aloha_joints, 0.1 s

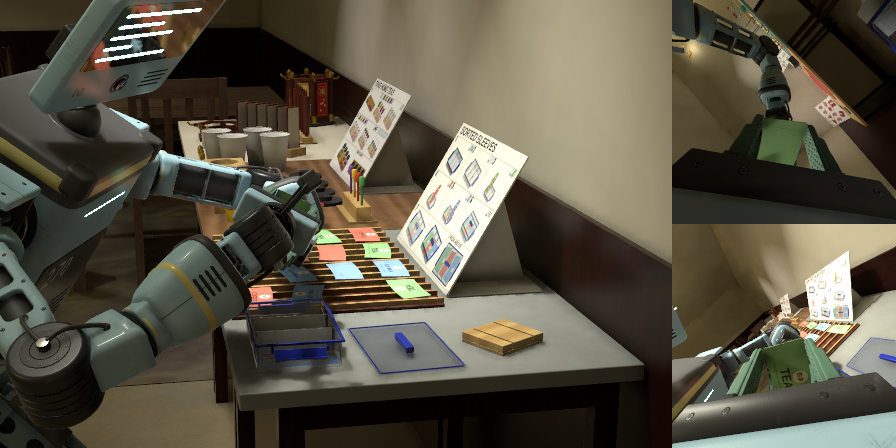R joints 93 47 -49 110 138 -43 -27, 496 -61 266, 0 100 -1, 89 0 -45, 56. L joints 102 39 -77 115 145 -18 141, 454 -52 191, -1 -100 0, 86 -1 -50, 56. Torso joints 306. Base. Camera 807 -1562 625, -16 96 -25, 99 16 0
[1.776, 0.688, -1.336, 2.016, 2.530, -0.318, 2.457, 0.51, 1.622, 0.818, -0.847, 1.926, 2.405, -0.749, -0.476, 0.51, 0.306, 0.000, 0.000, 0.000]

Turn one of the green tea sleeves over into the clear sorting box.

[1.776, 0.688, -1.336, 2.016, 2.531, -0.318, 2.457, 0.64, 1.622, 0.818, -0.847, 1.925, 2.405, -0.749, -0.476, 0.49, 0.306, 0.000, 0.000, 0.000]
